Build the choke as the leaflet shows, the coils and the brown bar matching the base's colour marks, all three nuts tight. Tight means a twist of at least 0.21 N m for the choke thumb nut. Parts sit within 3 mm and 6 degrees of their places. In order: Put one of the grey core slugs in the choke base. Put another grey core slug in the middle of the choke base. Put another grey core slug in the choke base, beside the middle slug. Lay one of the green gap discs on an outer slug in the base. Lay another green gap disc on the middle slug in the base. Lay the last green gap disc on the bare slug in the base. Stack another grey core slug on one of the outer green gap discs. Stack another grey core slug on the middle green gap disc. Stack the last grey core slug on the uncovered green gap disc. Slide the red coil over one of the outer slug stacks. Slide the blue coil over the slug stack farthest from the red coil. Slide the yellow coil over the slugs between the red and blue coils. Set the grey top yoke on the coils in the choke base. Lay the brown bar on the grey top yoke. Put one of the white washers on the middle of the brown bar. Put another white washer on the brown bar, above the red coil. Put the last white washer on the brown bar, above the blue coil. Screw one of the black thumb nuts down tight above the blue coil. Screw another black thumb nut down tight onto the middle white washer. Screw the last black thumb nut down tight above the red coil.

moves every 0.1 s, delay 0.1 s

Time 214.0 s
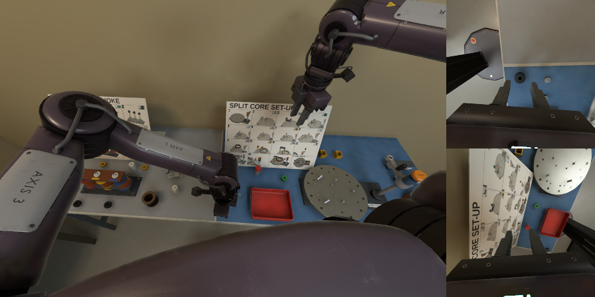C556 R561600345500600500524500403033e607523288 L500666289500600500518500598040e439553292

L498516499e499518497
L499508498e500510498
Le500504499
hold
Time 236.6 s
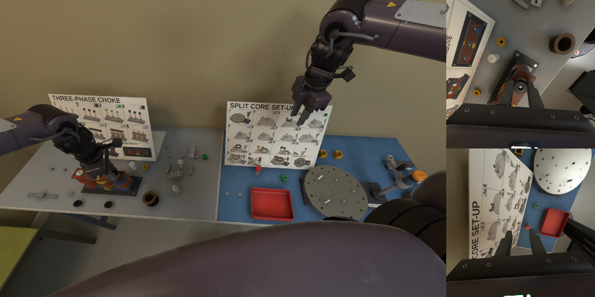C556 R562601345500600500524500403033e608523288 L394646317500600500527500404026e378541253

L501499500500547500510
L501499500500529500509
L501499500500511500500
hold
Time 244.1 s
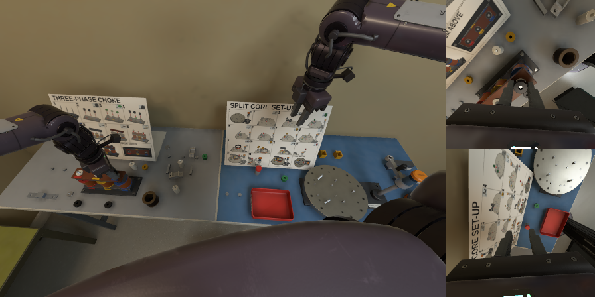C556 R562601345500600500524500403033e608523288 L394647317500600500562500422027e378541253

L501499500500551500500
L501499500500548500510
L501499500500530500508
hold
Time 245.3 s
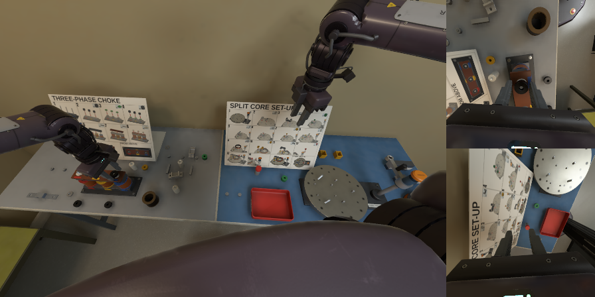C556 R562601345500600500524500403033e608523287 L394647317500600500472500404035e379537254

L500500499500457500500
L500500499500450500500
L500499498500450500500
L499499498500450500500
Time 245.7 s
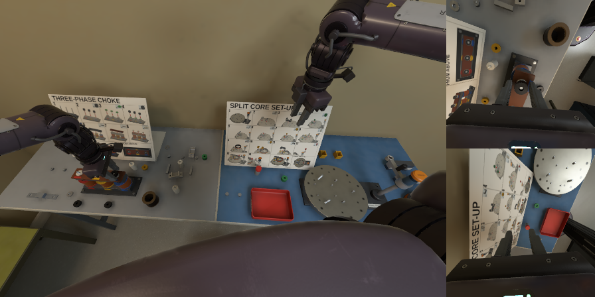C556 R562601345500600500524500403033e608523287 L394647317500600500524500403035e378541253

L500499499500450500500e500507501
L500500499500450500500
L500500499500450500500
L500499499500449500500
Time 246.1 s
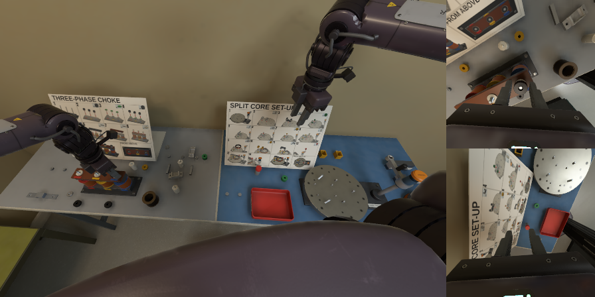C556 R562601345500600500524500403033e608523287 L394646317500600500585500447035e377544252

L501499499500450500500e501505502
L500499498500450500500
L500499499500450500500
L500500499500450501500
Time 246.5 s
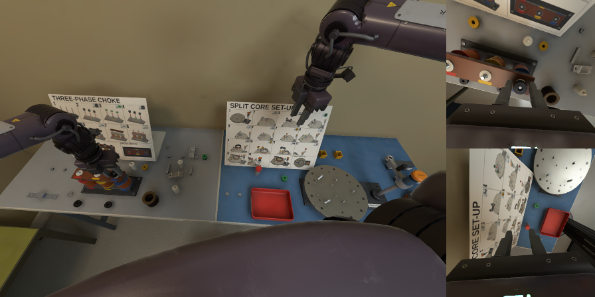C556 R562601345500600500524500403033e608523287 L394647317501600500599499513035e376547251

L500500499500450501500
L500499498500449500500
L500499498500449500500e501503502
L501500499500450500500
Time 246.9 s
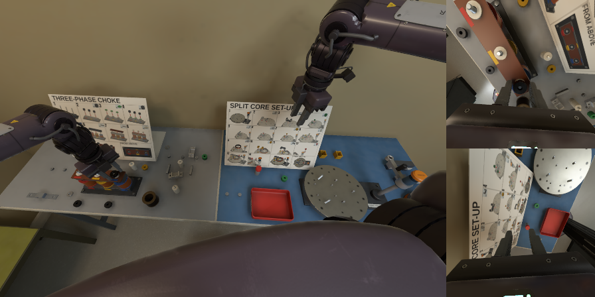C556 R562601345500600500524500403033e608523287 L394647317500600500553500585035e376551250

L501500499500450500500
L500500498500450500500
L500499499500450500500
L500499499500450500500
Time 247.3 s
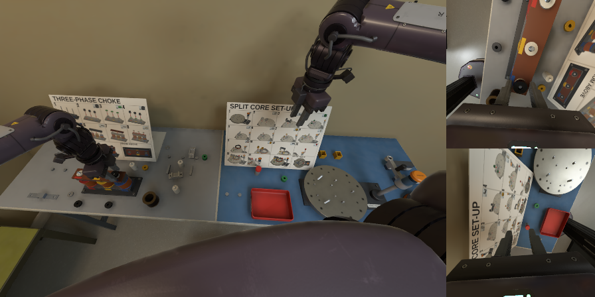C556 R562602345500600500524500403033e608523287 L394647317500600500479500598035e376554249

L500499499500450500500e501505501
L500499499500450500500
L501499499500450500500
L501500498500449500500e501498502
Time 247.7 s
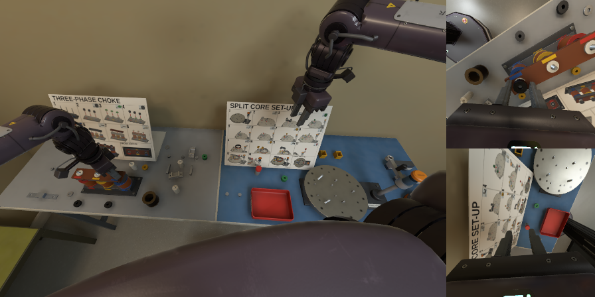C556 R562601345500600500524500403033e608523287 L394647317500600500416500555035e376556249

L500500498500449500500
L500498499500450500500e502502504
L500499499500450500500
L500500499500450500500
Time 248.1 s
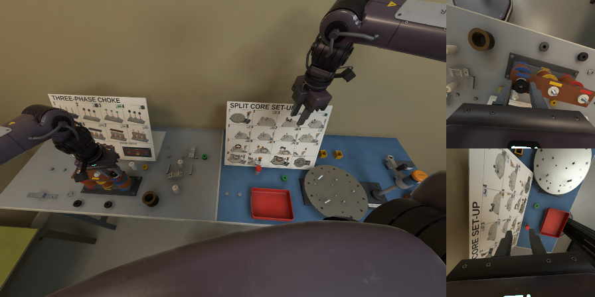C556 R562601345500600500524500403033e608523287 L394647317500600500402500480035e376556249

L500500498500453499477
L500499499500471500500
L500499499500490500500e501497503
hold
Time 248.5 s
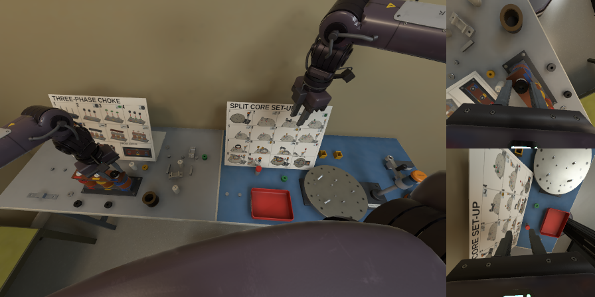C556 R562601345500600500524500403033e608523287 L394647317500600500433500425035e376559248

hold
hold
hold
hold
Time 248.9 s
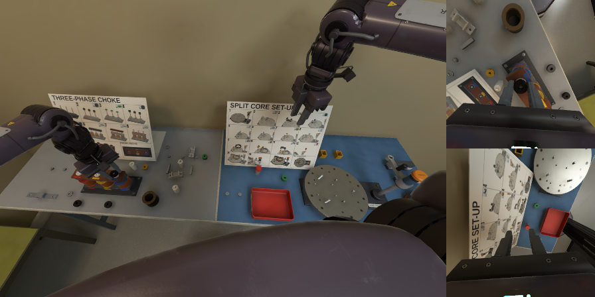C556 R562600345500600500524500403033e608523287 L394646317500600500435500424027e376557249

hold
L501499499500522500500
L501499499500545500500
L501499499500552500500
L501499499501552500500
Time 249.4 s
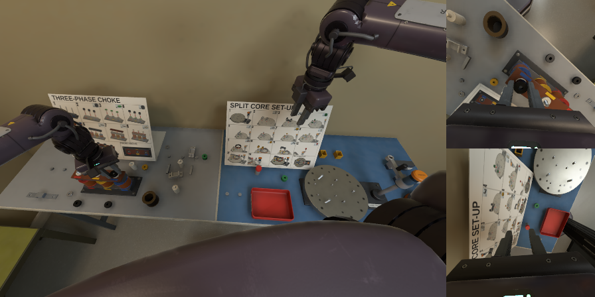C556 R562601345500600500524500403033e608523287 L394646317500600500413500451027e376556249

L501499499501552500500e501493504
L501499499500552500500
L501499499500552500500
L501499499500552500500
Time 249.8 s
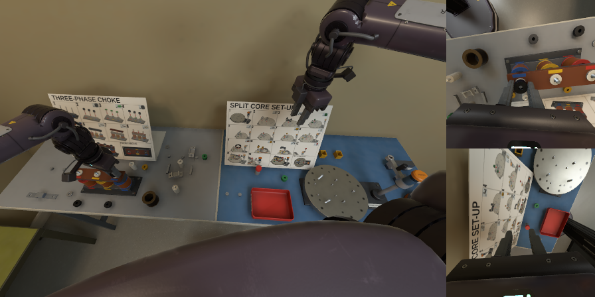C556 R562600345500600500524500403033e608523287 L394646317500600500408500538027e376554249

L501499499500552500500
L500499500500552500500e503491506
L500499500500552500500
L500499500500552500500
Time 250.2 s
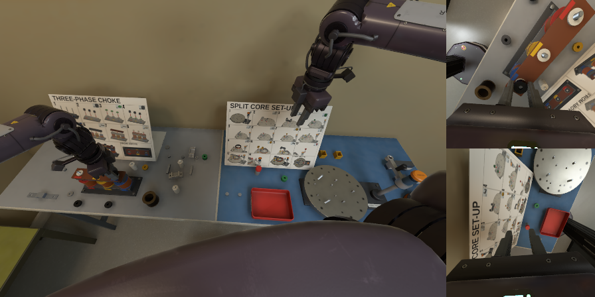C556 R562601345500600500524500403033e608523288 L394647317500600500463500593027e376552250

L500499500500552500500
L500499500500552500500
L500499500500552500500e503492506
L500499500500552500500
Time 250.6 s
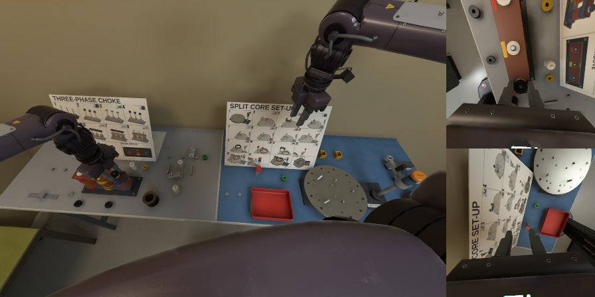C556 R562601345500600500524500403033e608523288 L394647317500600500542500591027e376550251

L500499500500552500500
L500499500500552500500
L500499500501552500500e504490506
L501499500501553500500
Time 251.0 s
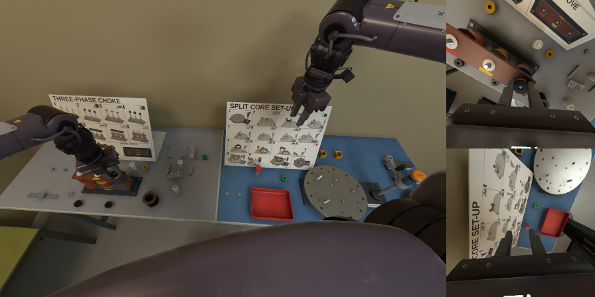C556 R562601345500600500524500403033e608523288 L394647317500600500594500533027e377546252

L501499500500552500500
L501499500500552500500
L501499500501553500500e502499503
L501499500501550499500
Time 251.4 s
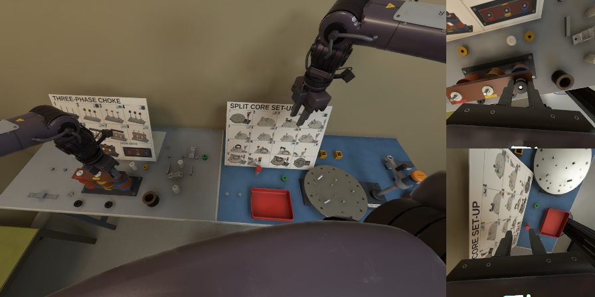C556 R562601345500600500524500403033e608523288 L394647317500600500589500455027e378542253

L500499499500531499500
L499499498500511500500
hold
hold
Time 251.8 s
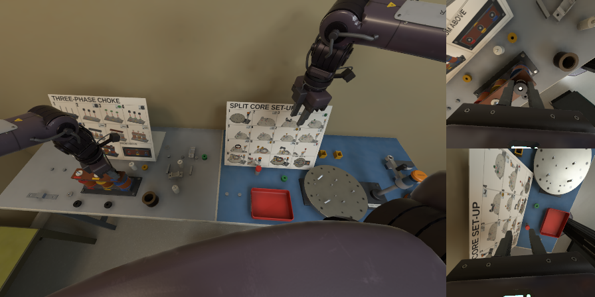C556 R562601345500600500524500403033e608523287 L394647317501600500566500425026e378541253

L499499499500519501500e502502504
L499499499500537501500e501505503
L499499499500543500500
L499499499500544500500
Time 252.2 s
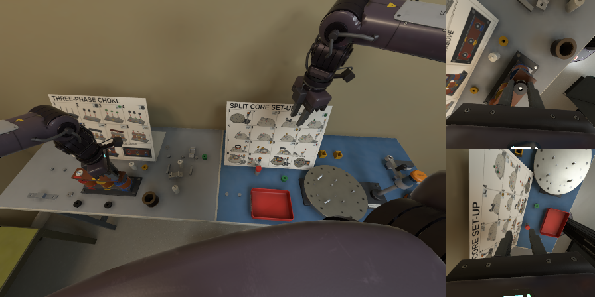C556 R562601345500600500524500403033e608523287 L394647317500600500537500407026e377543253

L499499500500545500500
L500499500500542500500
L500499500501526500500
hold
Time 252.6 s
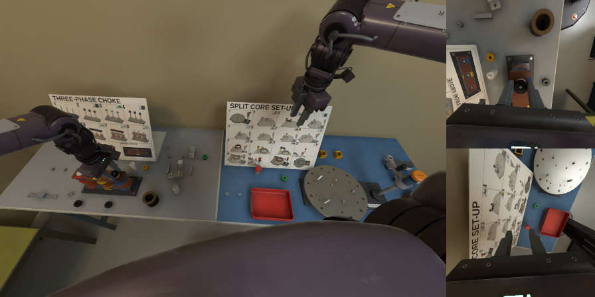C556 R562601345500600500524500403033e608523288 L394647317500600500476500403027e378540254

hold
L501499500500501500500
hold
L501499500500501500510
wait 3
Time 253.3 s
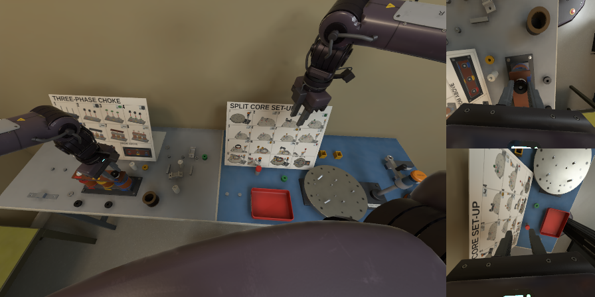C556 R562601345500600500524500403033e608523288 L394647317500600500473500404027e379540254

L500500499500496500500
L500500498500479500500
L500499498500460500500e500505501
L500499498500452500500
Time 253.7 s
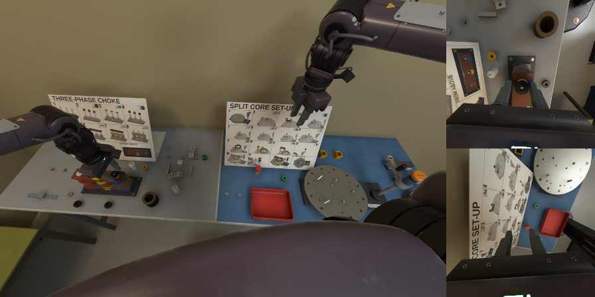C556 R562601345500600500524500403033e608523287 L394647317500600500495500400037e378541253

L500499499500451500500
L500500498500450500500
L500500498500451500500
L500500498500451500500
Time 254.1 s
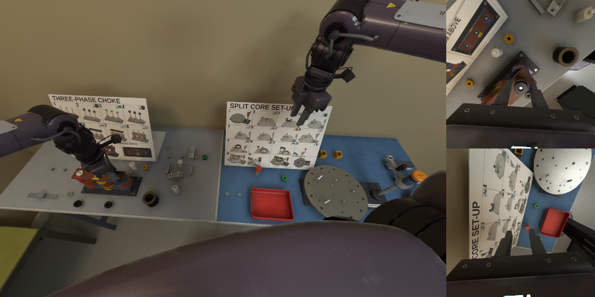C556 R562601345500600500524500403033e608523287 L394647317500600500566500425037e377544252

L500499499500451500500e500505501
L500499499500451500500
L500499499500450500500
L500500499500450500500
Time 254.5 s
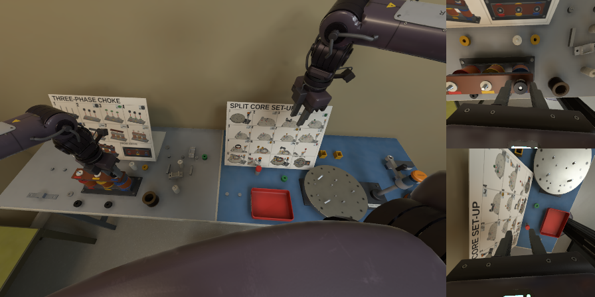C556 R562601345500600500524500403033e608523287 L394647317500600500600500491037e376547251

L500500499500451500500
L500499499500451500500
L501499498500450500500e500504503
L501499499500451500500
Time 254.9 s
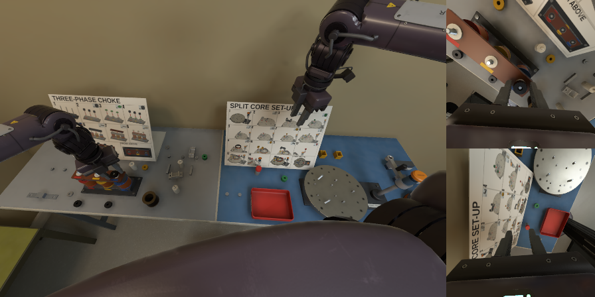C556 R562601345500600500524500403033e608523287 L394647317501600500578500563037e376550250

L500499499500451500500
L500500499500450500500
L500500499500454500500
L500499499500472500500
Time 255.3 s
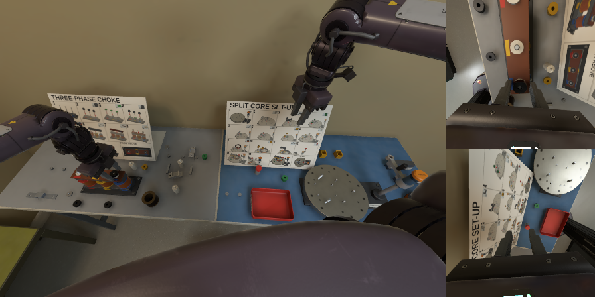C556 R562600345500600500524500403033e608523287 L394646317500600500513500599037e376552249

L500499498500491500500
hold
hold
L500488499500500500500e501493503
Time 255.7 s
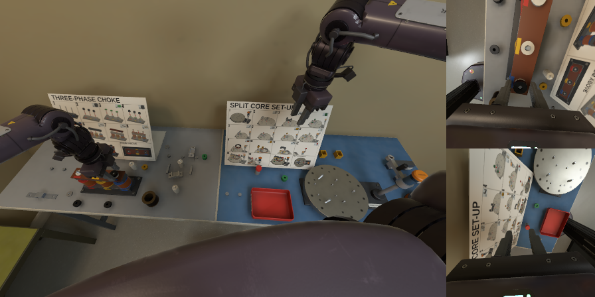C556 R562600345500600500524500403033e608523287 L394646317500600500497500600037e375553249

L499477499499499500503e501486503
Re497500503 L494475496500495500500e499481499
L488478492500491500500e497480493
L481487490500487500500e497484492
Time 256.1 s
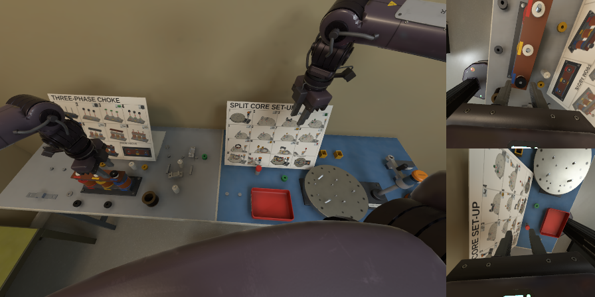C556 R562600345500600500524500403033e608523287 L392638316500600500492500600037e375548248

L476498488500484500500e498490493
L474503488500483500500e497495491
L474503488500483500500
L475503488500483500500
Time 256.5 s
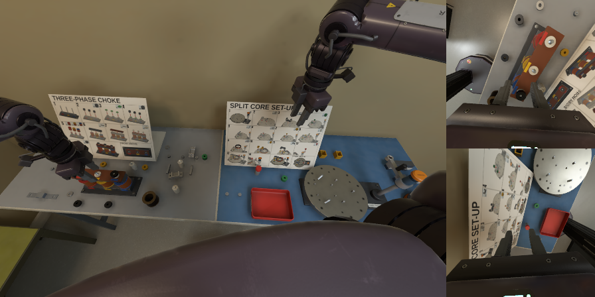C556 R562601345500600500524500403033e608523288 L382637311500600500468500595040e373543242

L475503487500482500500
L475503487500482500500
L475504487500483500500
L475507487500483500500
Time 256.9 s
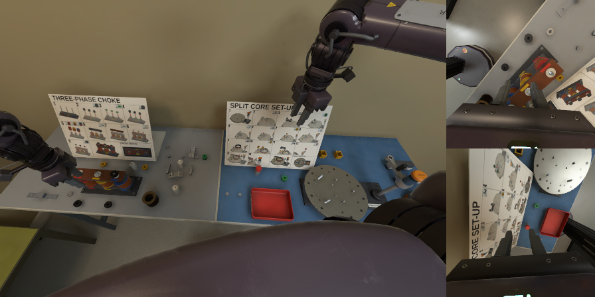C556 R562601345500600500524500403033e608523288 L370639306501600500443500582040e371545237

L476511488500483501500
L475518488500483501500
L475524488500483500500
L476527488500483500500
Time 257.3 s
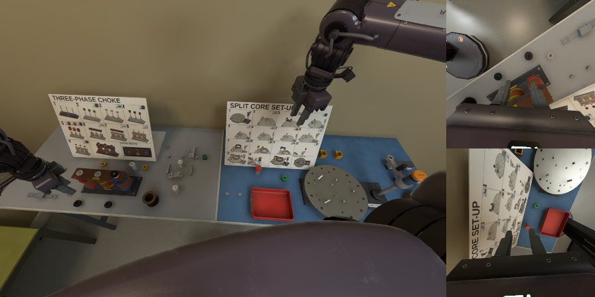C556 R562601345500600500524500403033e608523288 L358646301500600500423500564040e370548233

L477527488500483500500
L481522490500487500500
L488514493500491501500
L495506496
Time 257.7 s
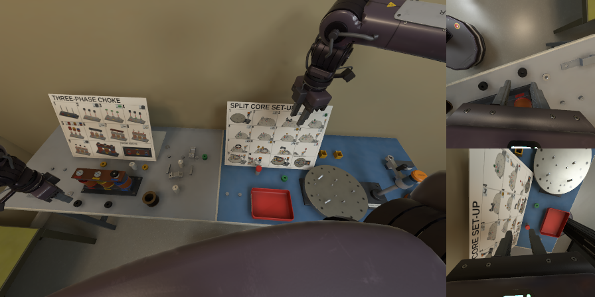C556 R562601345500600500524500403033e608523288 L350656297501600500411501547040e371552234

hold
L501499499
hold
L501501499
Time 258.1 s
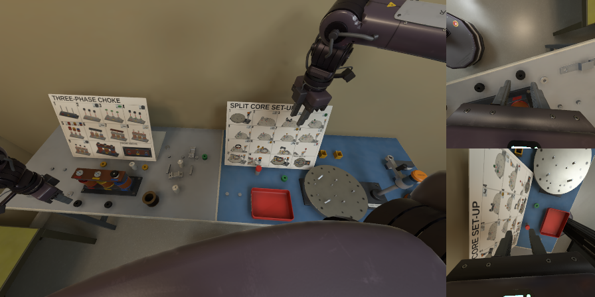C556 R562601345500600500524500403033e608523288 L348658297500600500410500543040e371553235

L501510499
L501521500500499500500
L501530500
L501534500501500500500
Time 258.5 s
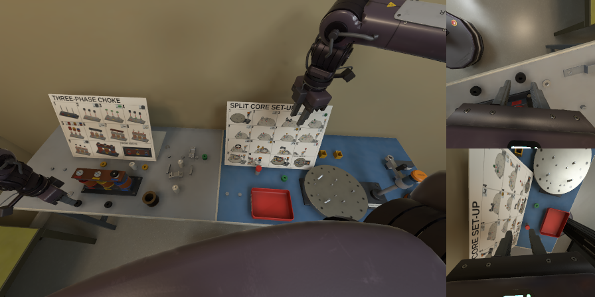C556 R562601345500600500524500403033e608523288 L348665297500600499409500542040e371555237

L501526500
L501514499
L501505499
hold
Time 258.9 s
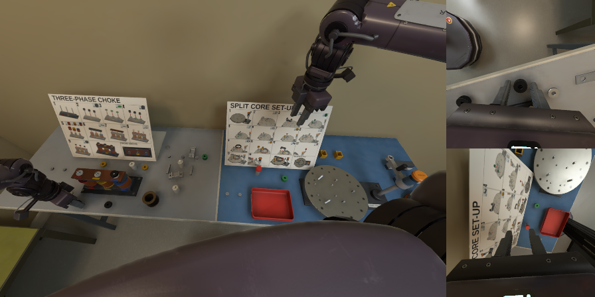C556 R562601345500600500524500403033e608523287 L348675297500600500409500543040e373561241

hold
hold
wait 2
L501499499500500500477
hold
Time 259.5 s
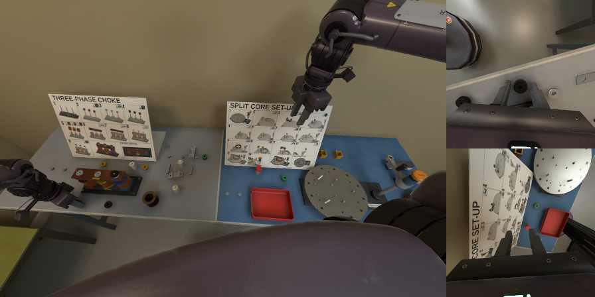C556 R562601345500600500524500403033e608523288 L348675297500600500409500542040e373561241

hold
hold
hold
hold
L501492499
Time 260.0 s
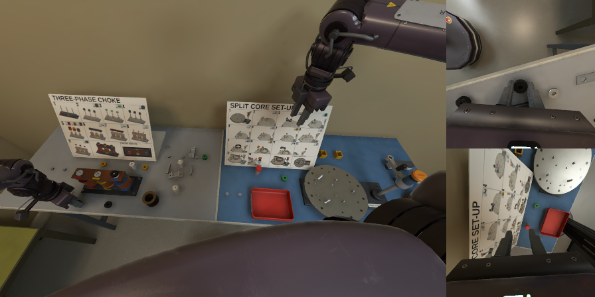C556 R562601345500600500524500403033e608523288 L348675297500600500409500542027e373561241

L501480499
L501466499
L501454499e495478489
L504451500500504500500
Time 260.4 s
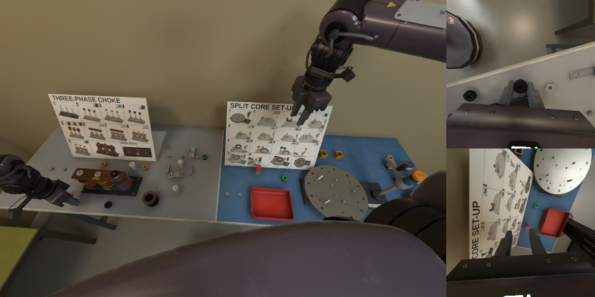C556 R562601345500600500524500403033e608523287 L348669297500600500409500543027e372557237

L509456504499509500500
L513465507499513500500
L515474510500517500500
L517480511500519500500
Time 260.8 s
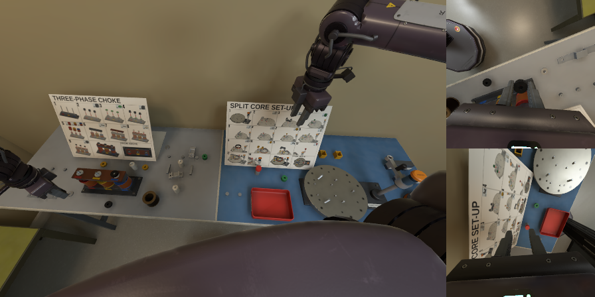C555 R562601345500600500524500403033e608523288 L351648299500600500415500553027e370550233

L518481511500519500500
L517484510500518500500
L517489510500518500500
L518493511500519500500
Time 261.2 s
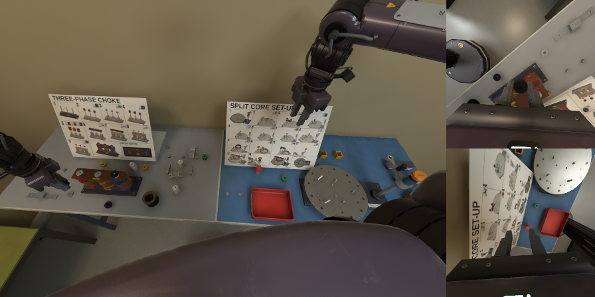C556 R562601345500600500524500403033e608523288 L358641303500600500432500573027e371547234

L518495510500519500500
L517495510500518500500
L517495510500518500500e505495515
L517495510500518500500e505494515
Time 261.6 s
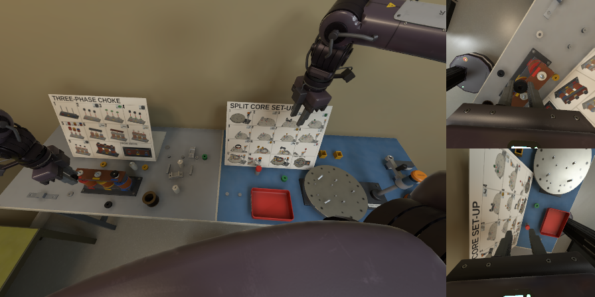C556 R562601345500600500524500403033e608523288 L365638308500600500456500590027e372546239

L517495510500519500500e505496514
L518495510500519500500e506496515
L517495510500518500500
L515495509500516500500
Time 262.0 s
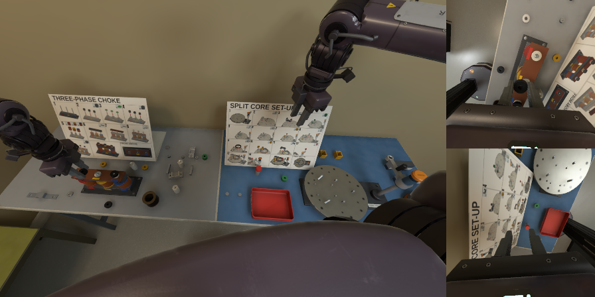C556 R562601345500600500524500403033e608523287 L374636314500600500487500599027e374543244

L511497506500512500500
L507497503500507499500
L503498500500503499500
L501499499
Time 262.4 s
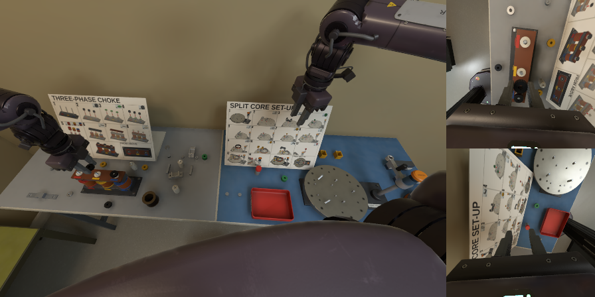C556 R562601345500600500524500403033e608523287 L379635317500600499506501600027e375542247

hold
hold
L497505499
L494511500501500501500
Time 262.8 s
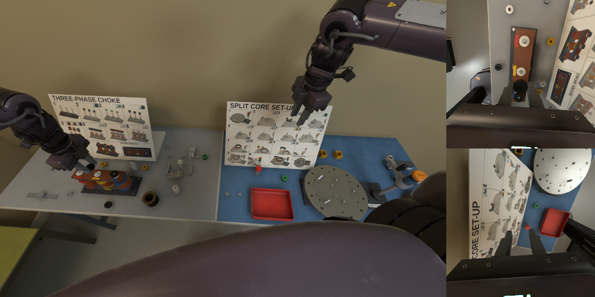C556 R562601345500600500524500403033e608523287 L379635318501600500507500600027e375542247

L493515500
L494515499
L497512498
L499508498500500500500
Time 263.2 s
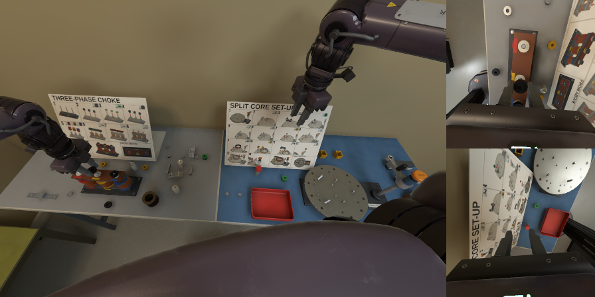C556 R562601345500600500524500403033e608523287 L376642318500600500507500600027e375545248

L500506499
L501506499
L501505499
L500504499500504500500
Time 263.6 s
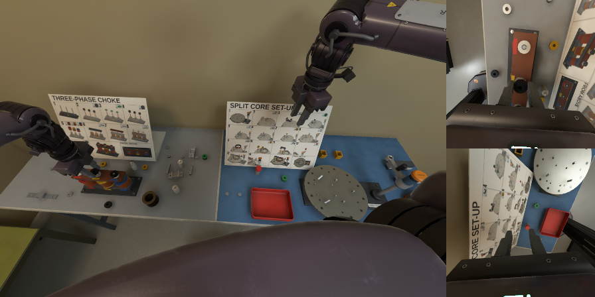C556 R562601345500600500524500403033e608523287 L376645318500600500507500600027e375546249

L500501499500521500500
L500501499500540500500e503493506
L500501499500549500500
L500501500500550500500
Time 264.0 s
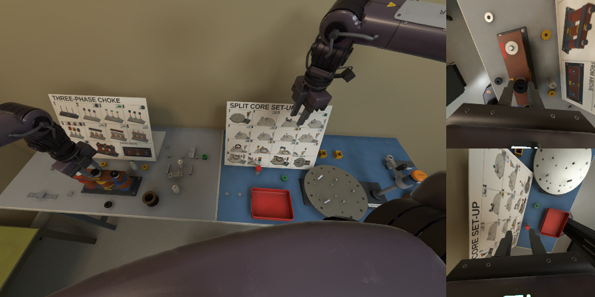C556 R562601345500600500524500403033e608523288 L376645318500600500547500588027e376545250

L500501500501550500500e502499504
L500501500501550500500
L500501500500550500500e502503504
L501501500500550500500
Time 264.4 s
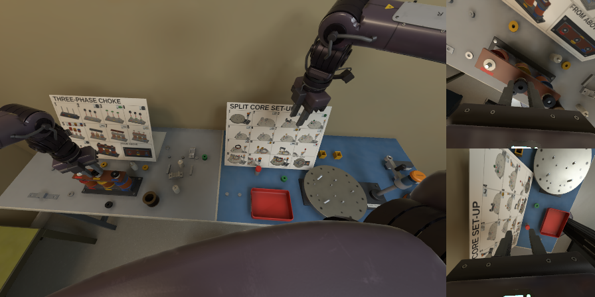C555 R562602345500600500524500403033e608523288 L376646318500600500595500531027e376544251

L501501500501550500500e501503502
L501501500501550500500
L501501500500550500500e502500504
L501501500500550500500
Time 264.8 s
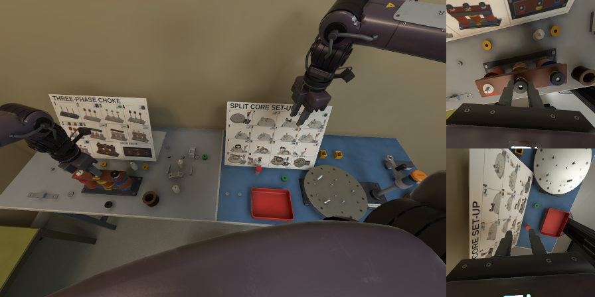C555 R562601345500600500524500403033e608523288 L376646318500600500594500465027e376543251

L501501500500550500500e500503501
L502501500500550500500
L502501500500550499500
L502501500500547499500
